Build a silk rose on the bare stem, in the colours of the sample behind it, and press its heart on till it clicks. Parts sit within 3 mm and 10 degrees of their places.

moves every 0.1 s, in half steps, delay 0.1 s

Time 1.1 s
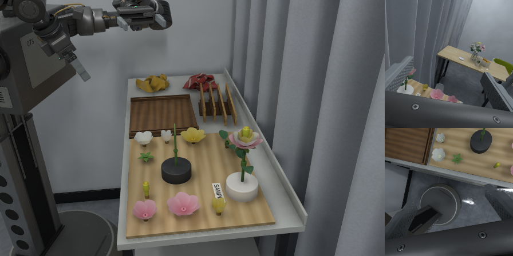C530 R419590493531590531554510416110e379537412 L464568527540507409408496460110e465587641

hold
L504506500502500501500
L513516500504500501492
L527538502509498505500
L542560503514498507492
L554578503518498509500
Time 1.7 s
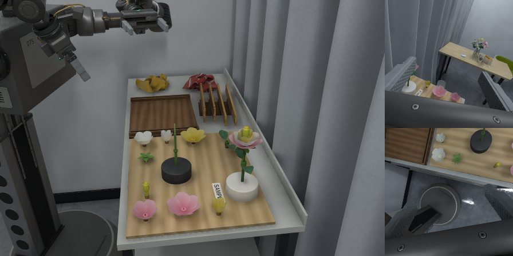C530 R419590493531590531554510416110e379537412 L468573527540512409409496459096e465590642

L564588505522496510492
L568596506524496511500
L566596506524496511492
L564594505524496511500
L567594504526496512492
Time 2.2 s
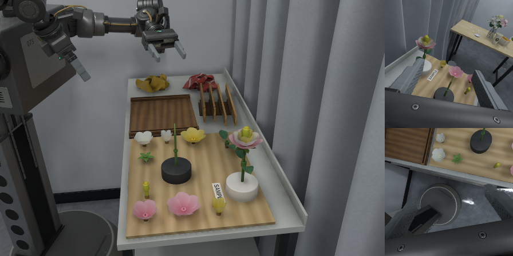C530 R419590493531590531554510416110e379537412 L484597529541533415410496456078e463600643

L567596504526496512500
L566598506526496512493
L566596508523496513500
L567594508523494513492
L566594508524494511500
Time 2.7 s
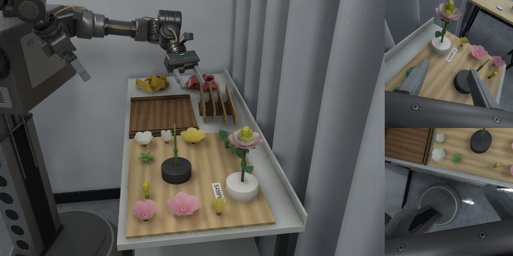C530 R419590493531590531554510416110e379537412 L501622530538555425412496452057e464604639

L566594506526496510492
L566592506526496512500
L566592508524496511492
L564592507524496511500
L566592508524496511495
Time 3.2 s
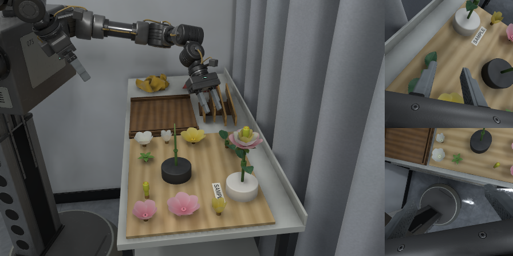C530 R419590493531590531554510416110e379537413 L518646531534573441414498449039e466605627

L559588507522496510500
L551584506519496507500
L535568503513496505500
L516546502
L504524501
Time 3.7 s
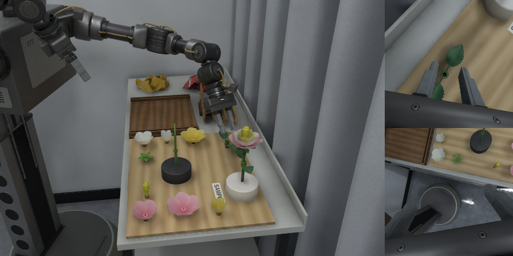C530 R420590493531590531554510416110e379537413 L531667533529584454416499446034e467604608

hold
hold
hold
hold
hold
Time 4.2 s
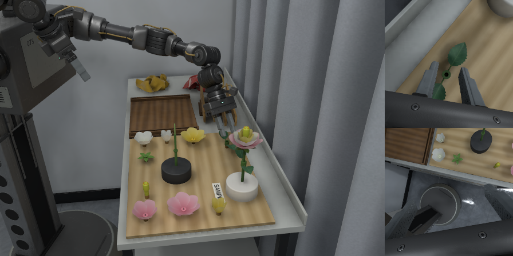C530 R419590493531590531554510416110e379537412 L531669533529584454416500446034e467605607

L497510501
L497520501500500500497
L497534501
L497540501
L497538501500500500497
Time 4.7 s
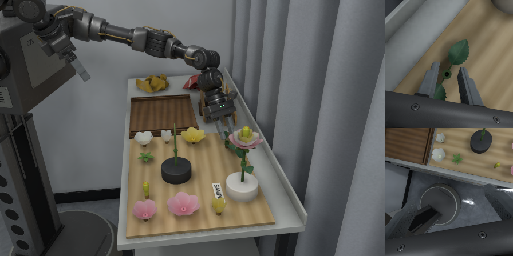C530 R419590493531590531554510416110e379537412 L531674533529584454416500446031e466607607

L500526500
L500514500
hold
hold
L499500502500500500497
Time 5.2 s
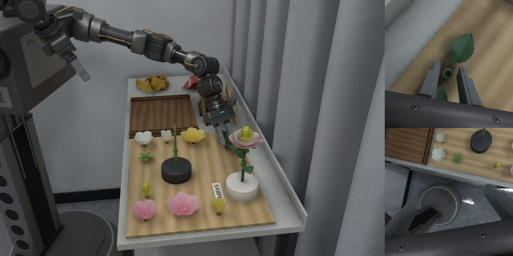C530 R419590493531590531554510416110e379537412 L531679533529584454416500446028e465610606

hold
L500500500500500500497
hold
L500498500500500500497
hold
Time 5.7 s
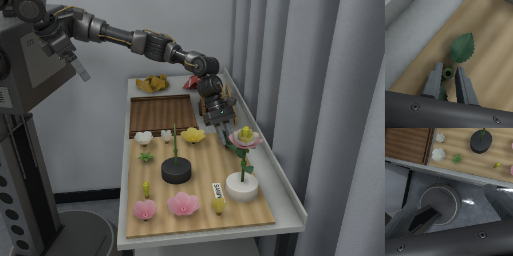C530 R419590493531590531554510416110e379537412 L531679533529584454416500446019e465611606

L500500500500500500497
L500500500
L500500500500500500497
hold
hold
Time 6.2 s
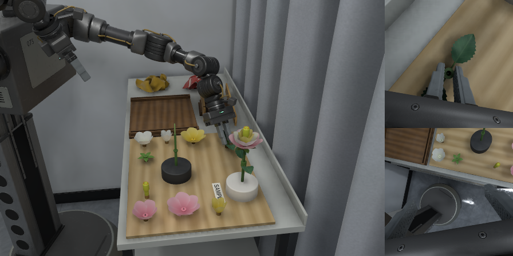C530 R419590493531590531554510416110e379537412 L531679533529584454416500446015e465610606

hold
L500488500
L496476499
L485460488501502498500
L469450474500504500500
L452436458500506500500
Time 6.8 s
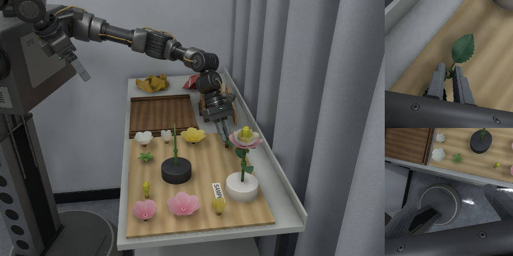C530 R420590493531590531554510416110e379537412 L529673532529584454415500447014e466609607

L441428448500506500500
L436422444500506500500
L434420443500508500500
L434420443499508502500
L434420443499508502500
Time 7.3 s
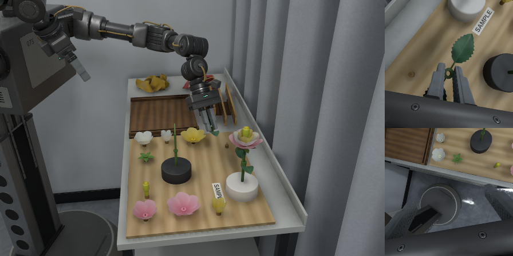C530 R419590493531590531554510416110e379537412 L513654518527584452412501452014e467602606

L436422444502506501500
L436422444500508500500e500438460
L439426447e500422466
L447436454499506502500e496432466
L460452466e494454470
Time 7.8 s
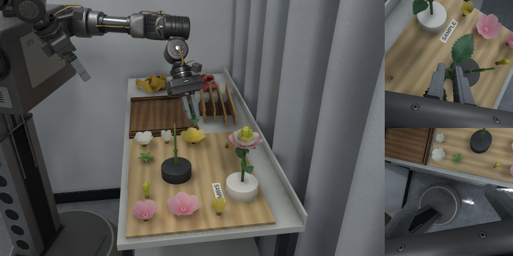C530 R419590493531590531554510416110e379536412 L497635504524584451410500456014e467588597

L475470480502504501500e494468481
L491484490500502500500e498478495
hold
hold
L499502502
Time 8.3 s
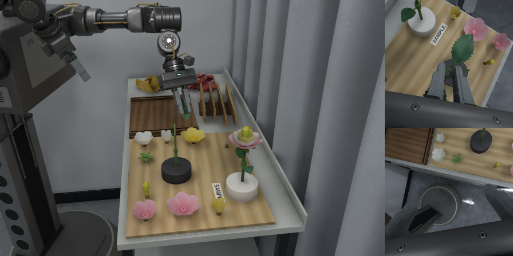C530 R419590493531590531554510416110e379536412 L493629500523584450409500458014e466580593

L498500499
L492500493
L484500485
L474500473
L464500465e492488471
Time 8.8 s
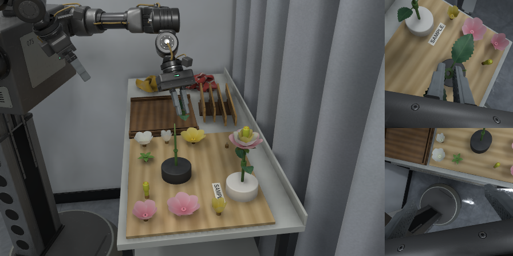C530 R419590493531590531554510416110e379536412 L491629499522584450409500458014e466580592

L469502469e492482476
L478502479e494488481
L489508489e497498490
L496512499
L501518503
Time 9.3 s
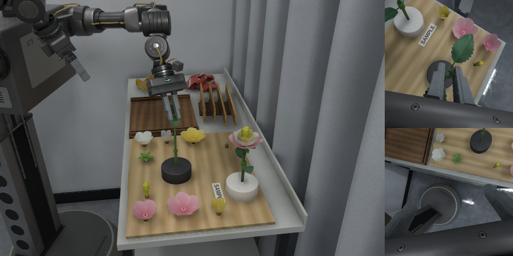C530 R419590493531590531554510416110e379537412 L485630492523584450409500458014e465577587

L501520503
L500530500
L500536500
L500540500
L499542502
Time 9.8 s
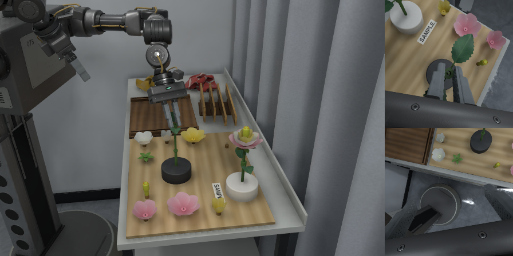C530 R419590493531590531554510416110e379537413 L485637493523584450409500459014e465582587

L500542500
L500544500
L500542500
L500542500
L499542502
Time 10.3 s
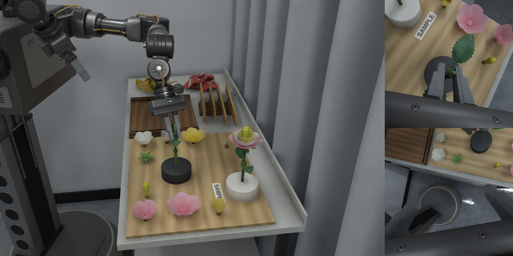C530 R419590493531590531554510416110e379537413 L485649493522584450409500459014e465589588

L499538502
L499530502
L500520500
L500512500
hold
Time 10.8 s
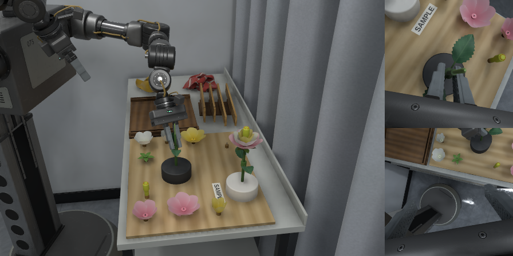C530 R419590493531590531554510416110e379537413 L485657493522584450409500458014e465595588

hold
hold
L500498500500500500514
hold
hold
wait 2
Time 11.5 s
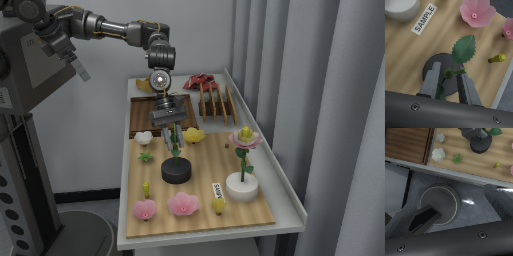C530 R419590493531590531554510416110e379537413 L485657493522584450409500458028e465595588

hold
L499494504
L494484511
L490464522
L485442535
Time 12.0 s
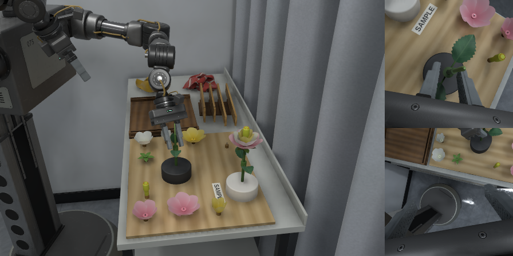C530 R419590493531590531554510416110e379537413 L485655494523584450409500459028e465594589

L472436547502500501506
L454446553504500501500
L437482553506500502519
L423528546507500503500e506490519
L418566537509500505512e502508507
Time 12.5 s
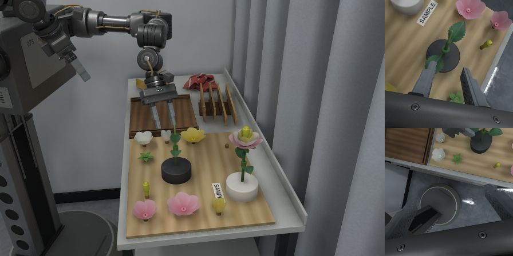C530 R419590493531590531554510416110e379537412 L476643505523585452409500458047e468587598

L424584531509500505500
R500500500 L436588527509500505509
L448590523509500504500
L469574514
L485552505
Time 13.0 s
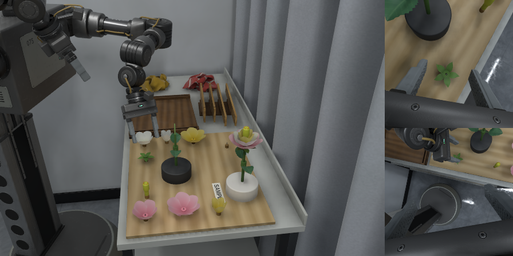C530 R419590493531590531554510416110e379536412 L458663513520589458409500458068e467595598

L495530502
hold
hold
hold
hold
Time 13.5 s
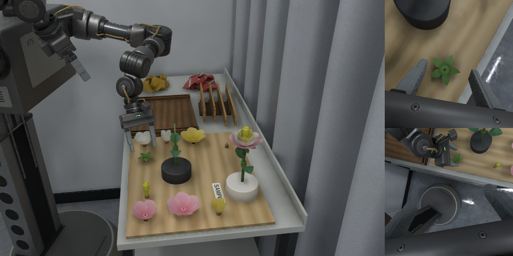C530 R419590493531590531554510416110e379536412 L456671514520589459409501458068e466601598

L500510500
L503522499499500502497
L502536501
L502540501500500500500
L500538500500500500497
L498528499
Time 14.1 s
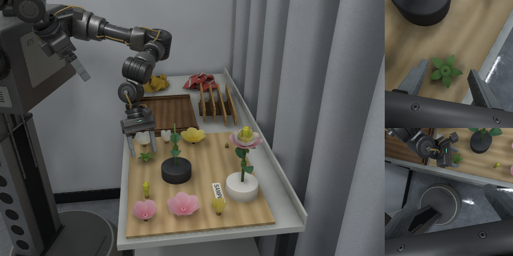C530 R419590493531590531554510416110e379536412 L456677514519589459409500458065e465606599

hold
L500504500
hold
L500500500500500500497
hold
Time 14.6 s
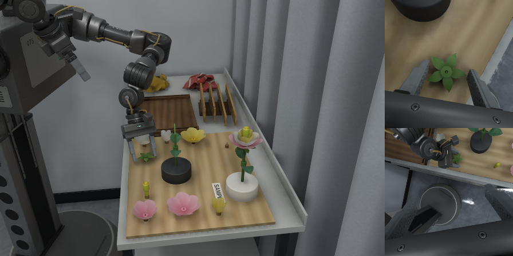C530 R419590493531590531554510416110e379536412 L456681513519589459409500458062e465609599

L500500500500500500497
hold
L499500502500500500497
hold
L500500500500500500497
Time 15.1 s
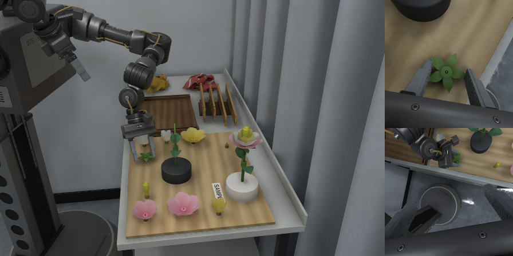C530 R419590493531590531554510416110e379536412 L456681513519589459409500458053e465609599

hold
L500500500500500500497
hold
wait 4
L500488500
L501476498
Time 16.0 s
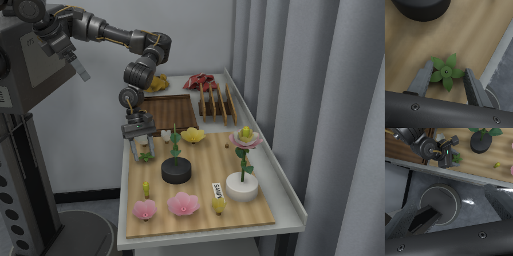C530 R419590493531590531554510416110e379536412 L456681514519589459409500458049e465609599

L506458496
L512442492
L518420485
L522406481
L526398478e506414483
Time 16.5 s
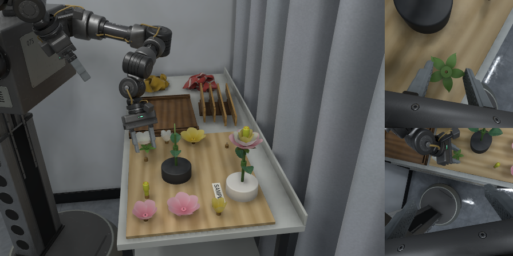C530 R419590493531590531554510416110e379536412 L459669512519589459409500458049e466600597

L528398476e500396483
L533398474e496396483
L537402471
L541414471
L542430469
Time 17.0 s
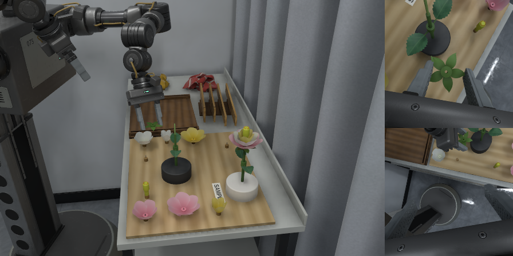C530 R419590493531590531554510416110e379536413 L466643505519589459409500458049e466576593

L533452474
L521470484
L508486495
L503494499
hold
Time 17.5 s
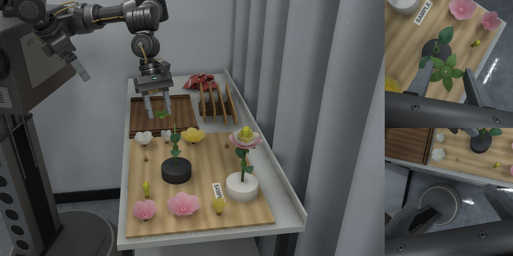C530 R419590493531590531554510416110e379536413 L473631500519589459409500458049e464569589

hold
L509500493
L520500486
L535502475
L546502468
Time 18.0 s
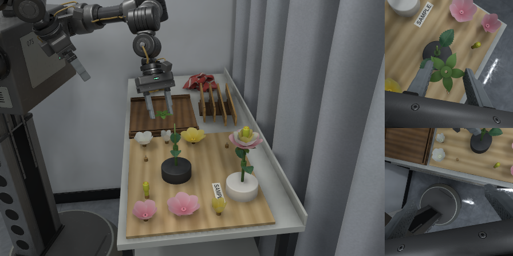C530 R419590493531590531554510416110e379536412 L475631499519589459409500458049e464569587

L541502471
L529502481
L512506490
L503512497
L499518502
